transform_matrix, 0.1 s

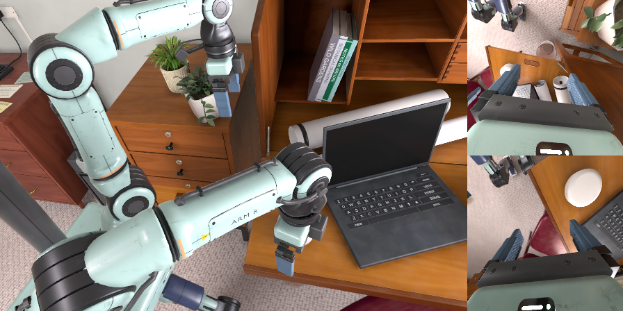R 328 146 168, 0 0 -100, 18 98 -1, 94. L 107 428 282, 3 -3 -100, -12 99 -3, 94. Camera 365 -129 726, -31 62 -73, 94 32 -12
right matrix: -0.984 0.176 -0.002 0.328 0.176 0.984 -0.005 0.146 0.001 -0.005 -1.000 0.168; gripper: 0.094
left matrix: -0.992 -0.124 0.034 0.107 -0.124 0.992 -0.026 0.428 -0.030 -0.030 -0.999 0.282; gripper: 0.094

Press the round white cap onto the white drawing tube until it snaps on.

right matrix: -0.961 0.278 0.003 0.308 0.278 0.961 0.002 0.207 -0.002 0.003 -1.000 0.144
left matrix: -0.971 -0.227 0.073 0.172 -0.224 0.974 0.047 0.440 -0.082 0.030 -0.996 0.281
